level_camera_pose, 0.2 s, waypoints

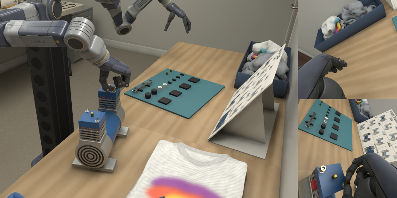R -86 449 848, 0 100 1, 81 0 59, 0, tips 15 35 106, 21 56 108, 7 44 70, -10 41 62, -22 40 56. L 170 451 1583, 0 100 0, -99 0 15, 96, tips 15 12 123, 21 -106 124, 4 -106 125, -13 -107 122, -28 -104 102. Base. Camera 1425, 2 49 87, 100 -5 0
R478612462500600501581500559000t500500500i500500500m500500500r500500500l500500500 L543613646500600500401500515096t500500500i500500500m500500500r500500500l500500500 B500500500

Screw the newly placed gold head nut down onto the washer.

Rt504506497i499495497
